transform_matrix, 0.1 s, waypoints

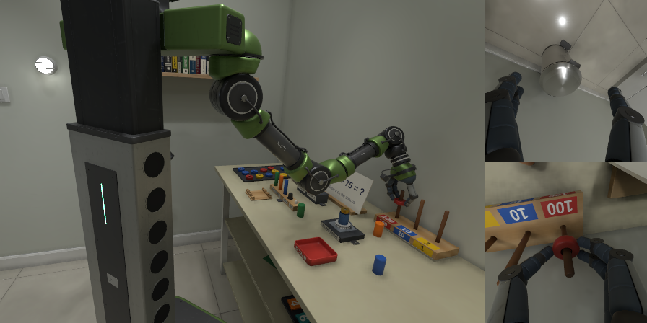R 544 -689 893, 22 -14 -97, 71 70 6, 34, tips 0 -27 145, 12 25 147, -12 24 147. L 442 584 643, -15 26 -95, -95 23 21, 126, tips 0 75 145, 12 -74 147, -12 -74 147. Base. Camera -537 -591 1292, 84 46 -30, 49 -87 5
right matrix: -0.671 0.708 0.219 0.544 0.696 0.704 -0.141 -0.689 -0.254 0.058 -0.965 0.893; gripper: 0.034; thumb: 0.000 -0.027 0.145; index: 0.012 0.025 0.147; middle: -0.012 0.024 0.147
left matrix: -0.274 -0.950 -0.151 0.442 -0.939 0.231 0.256 0.584 -0.208 0.212 -0.955 0.643; gripper: 0.126; thumb: 0.000 0.075 0.145; index: 0.012 -0.074 0.147; middle: -0.012 -0.074 0.147
base: 0.000 0.000 0.000

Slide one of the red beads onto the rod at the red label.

right matrix: -0.671 0.708 0.220 0.544 0.696 0.704 -0.143 -0.689 -0.256 0.058 -0.965 0.845; gripper: 0.019; thumb: 0.000 -0.020 0.144; index: 0.012 0.019 0.145; middle: -0.012 0.018 0.144
left matrix: -0.274 -0.950 -0.151 0.442 -0.939 0.231 0.255 0.584 -0.207 0.212 -0.955 0.643
base: 0.000 -0.001 0.000
